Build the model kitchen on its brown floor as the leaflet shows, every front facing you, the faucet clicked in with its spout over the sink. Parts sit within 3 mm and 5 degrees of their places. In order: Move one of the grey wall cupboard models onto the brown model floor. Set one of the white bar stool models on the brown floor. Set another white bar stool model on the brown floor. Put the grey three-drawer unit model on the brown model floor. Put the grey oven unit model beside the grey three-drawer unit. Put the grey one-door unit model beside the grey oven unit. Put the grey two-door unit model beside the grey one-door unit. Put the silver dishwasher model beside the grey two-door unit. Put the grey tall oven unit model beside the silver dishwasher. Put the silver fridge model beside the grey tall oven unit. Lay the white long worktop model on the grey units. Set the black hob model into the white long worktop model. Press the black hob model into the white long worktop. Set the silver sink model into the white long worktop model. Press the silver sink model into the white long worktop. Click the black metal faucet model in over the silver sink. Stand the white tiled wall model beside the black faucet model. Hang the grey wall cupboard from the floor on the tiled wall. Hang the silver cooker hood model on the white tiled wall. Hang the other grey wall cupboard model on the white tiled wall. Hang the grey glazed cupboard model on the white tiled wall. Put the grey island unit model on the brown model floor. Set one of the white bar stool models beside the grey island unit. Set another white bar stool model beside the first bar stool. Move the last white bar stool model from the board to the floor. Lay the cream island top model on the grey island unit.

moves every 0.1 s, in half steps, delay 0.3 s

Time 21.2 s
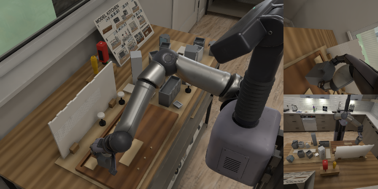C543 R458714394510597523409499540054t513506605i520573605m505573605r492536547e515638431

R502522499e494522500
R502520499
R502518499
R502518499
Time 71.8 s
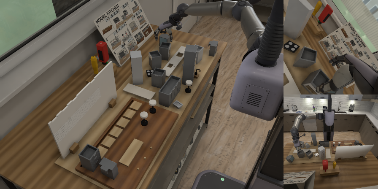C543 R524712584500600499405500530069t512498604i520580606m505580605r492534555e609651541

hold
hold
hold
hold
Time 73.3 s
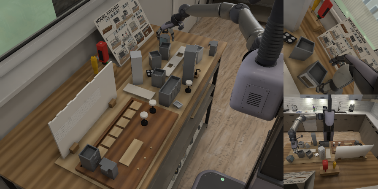C543 R526716589500600500404500529069t512498604i520580606m505580605r492534555e607655541

R500536497e494520500
R500532497e493514498
R500520497e494510500
Re497506500
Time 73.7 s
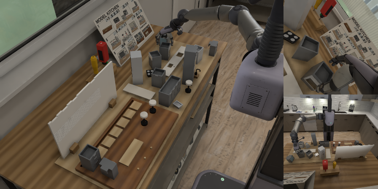C543 R525722587500600500404500529069t512498604i520580606m505580605r492534555e606657541

hold
R500498497t500505500i500497500m500496500
Ri500496500m500495500
Rt500505500
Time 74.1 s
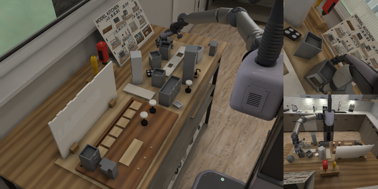C543 R525726587500600500404500529069t512498604i520580606m505580605r492534555e605659541

Rt500505500i500496500m500495500
Rt500505500i500496500m500495500
Rt500505500i500496500m500495500
R500498497t500501500i500496500m501495500
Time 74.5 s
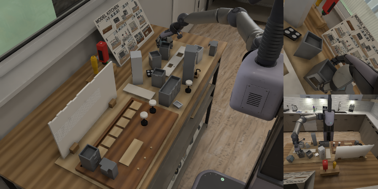C543 R525726587500600500404500529061t512503604i520577606m505576605r492534555e605659541

Rt500499500i500496500m501495500
Ri500496500m501500500
Ri500495500m500501500
Rt500502500i500500499m500499500
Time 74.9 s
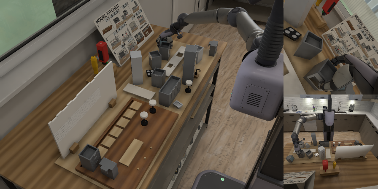C543 R525726587500600500404500529052t513506604i520571606m505571605r492534555e605659541

Rt500508500i500498500m499495499r500500499
Rt501514500i499496500m500493499r500500497
Rt501516499i499493500m500492499
hold
Ri500492499m500491498r500500498
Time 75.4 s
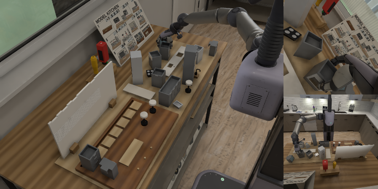C543 R525727587500600500404500529052t512506604i520570605m506570605r492534555e605659541

Rr500500498
Rr500500498
hold
Rt501515499r500500498
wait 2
R500476497m499492499r500501498
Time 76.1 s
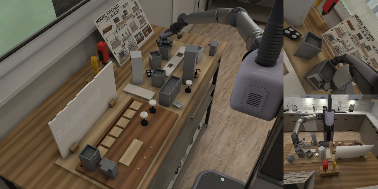C543 R525727587500600500404500529049t513507605i520569605m506569605r492534550e605659541

R499452496
R499414490
R500388484
R499382472500502500500r500501499
R496394459
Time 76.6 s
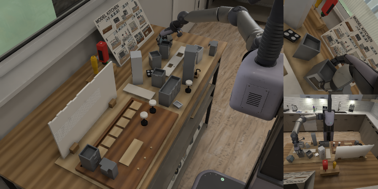C543 R524722587500600500404500529049t513507605i520569605m505569605r492535548e606658541

R492426438e530476498
R488450421500504500500e530484498
R485472400e526492499
R480480383500506500500
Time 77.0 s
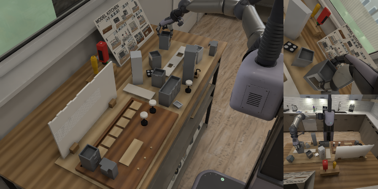C543 R524704582500600500405500530049t513507605i520569605m505569605r492535547e611650541

R474484365499506498500
R467484353499506498500
R457482348500506500500
R451484347500508500500e449468493
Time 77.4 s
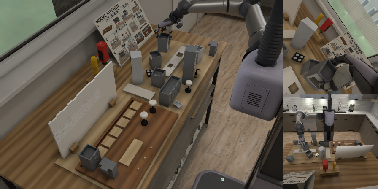C543 R521699565500600500405500532049t513507605i520569605m505569605r492536547e616648541

R442484352498508501500
R437488354497508500500
R430500362
R426518366500506500500e382476464
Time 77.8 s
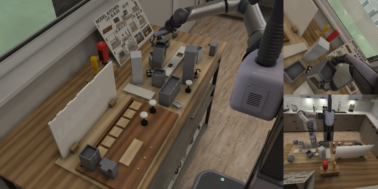C543 R514696539501600501407500536049t513507605i520569605m505569605r492536547e611642540

R425546378500506500500t500516499i499493500r500501500e378496459
R426570385498506501500e376516453
R429578395498506501500e385524448
R434576407e395532445
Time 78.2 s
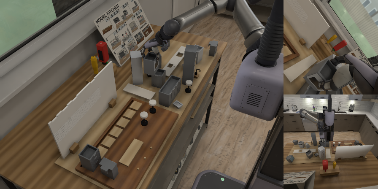C543 R502697516501600500408501540049t513507605i520569605m505569605r492536547e594636535

R448562426e417534452
R463546447500502500500
R481526472
hold
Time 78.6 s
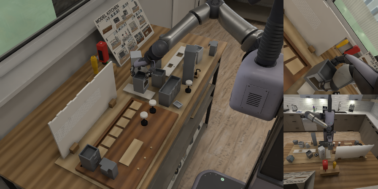C543 R489711498501600500410501543049t512507605i520569606m505569606r492536546e573639527

hold
hold
R500498497501500502500
R500498497
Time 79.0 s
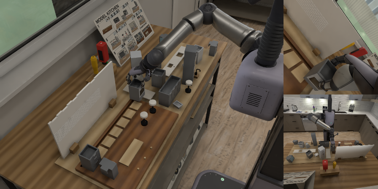C543 R485716493501600499410501544049t512507605i520569606m505569606r492536546e566643522

B500504500
B500514500
B500528500
B500542499
B500553499
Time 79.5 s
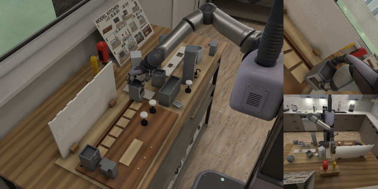C543 R485716493500600500410500544049t512507605i520569606m505569606r492536546e565643521

R499496493 B500560500
B500563500
B500561499
Rt499515498m501492498 B500555499
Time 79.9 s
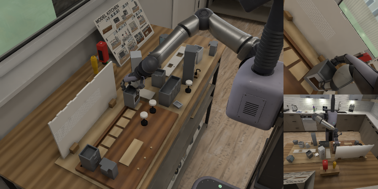C543 R476716476500600500410500544049t512507605i520569606m505569606r492536546e555643502

B500546500
B500534500
B500519500
hold
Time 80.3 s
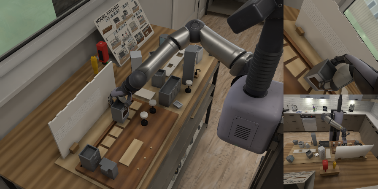C543 R466716457501600500410500544049t512507605i520569606m505569606r492536546e546643486

Rt502515499
hold
hold
hold
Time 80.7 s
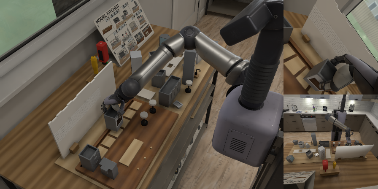C543 R461716448501600500410500544049t511507604i520569606m506569605r492536546e542643477

R492496475
R484494456500502500500
R468494419500504500500
R455496391500506500500e434510425
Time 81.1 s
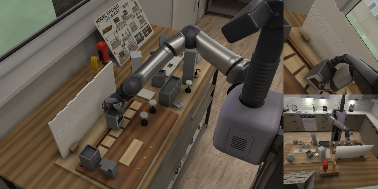C543 R461716449500600500410500544049t512507604i520569606m506569605r492536546e542643478

R448498371500506500500e427518408
R448498371500506500500t502516499m499492499e431522401
R460504395e447520413
R473506425501502502500e465520438
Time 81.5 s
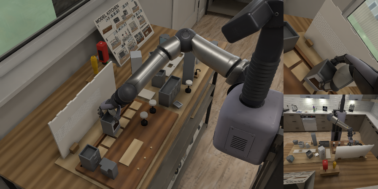C543 R457715438501600500411501546049t512507604i520569606m506569605r492536546e535643470

R488508461e483510465
Re493506485
hold
hold
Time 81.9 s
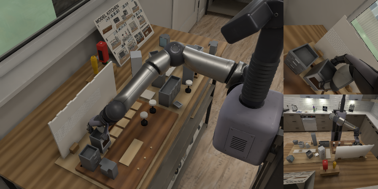C543 R449716419501600500412501548049t513507604i520569606m506569606r492536546e525647455

hold
hold
R503498500
hold
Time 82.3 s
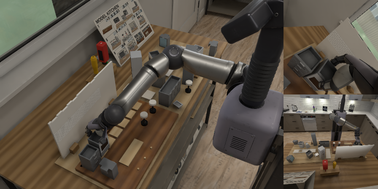C543 R448717417500600500412500548049t513507604i520569606m506569606r492536546e524648453

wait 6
R502500496
R499502493500498500500
R499506490
R498506491
R499508493500498500500
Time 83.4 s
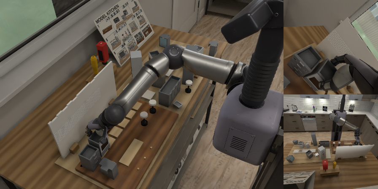C543 R448717418500600500412500548049t513507604i520569606m506569606r492536546e524648453

R500508497
R502508499
R502506499
R502506499
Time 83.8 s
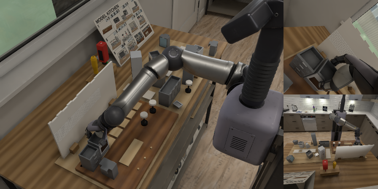C543 R448718416501600500412500547049t513507604i520569606m506569606r492536546e523648452

R502506499
R502506499
R500502500
R500502500
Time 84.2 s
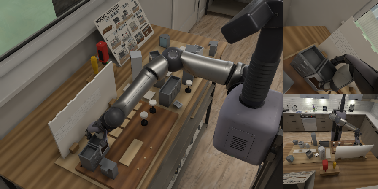C543 R448720416501600500412501547049t513507604i520569606m506569606r492536546e523649452

R500504500
hold
hold
hold
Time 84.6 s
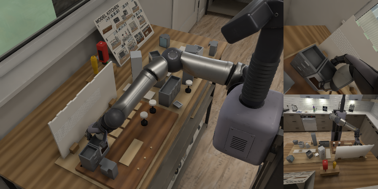C543 R447721417501600500412500547049t513507604i520569606m506569606r492536546e523650452

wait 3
R502500499t500508500i500497500m500496499
Rt499500500i500499500m500499500
Rt500499500i500502500m500502500
Rt500498500i500503500m500503500
Rt500497500i500504500m500504500
Rt500494500i500507500m500508500r500499502
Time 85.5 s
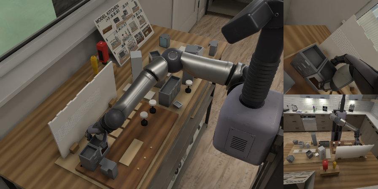C543 R447722416500600500412500547053t513505604i520570606m506570606r492536546e523650452

Rt500496500r500499504
Rt500498500m500504500r500499504
Rr500499505
Rt500501500r500499504
Rr500499504
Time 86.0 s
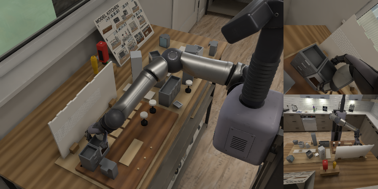C543 R448722416501600500412500547064t512500605i520576606m506577606r492536548e523650452

hold
hold
R502478499
R503458503500502500500r500500501
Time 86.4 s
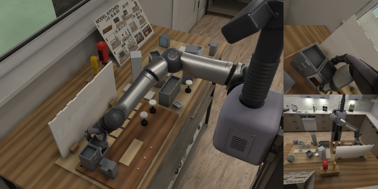C543 R448722416501600500412500547064t512501605i520577606m506578606r492534554e523650452

R517440523500510500500
R534442550500520500500t500498500i500503500m500502500e528460545
R556458584500534500500e539464564
R571480608500544500500t500498500e548472575
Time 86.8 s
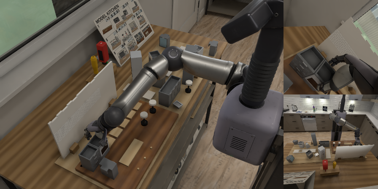C543 R448716417501600500412501548064t512501605i520577606m506578606r492534555e524647453

R578496623500548500500e555476577
R582502627500550500500e559482576
R582504627502550499500e562488573
R583502626502552499500e563494568
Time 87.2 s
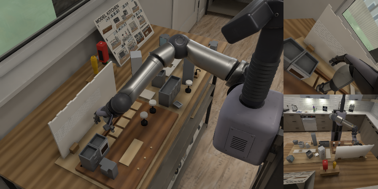C543 R457711431500600500423500564068t512499604i520580606m506579606r492534556e529642461

R583504626502552499500
R582504627502552499500
R582504627502550499500e574500556
R581502626500550500500e575504551
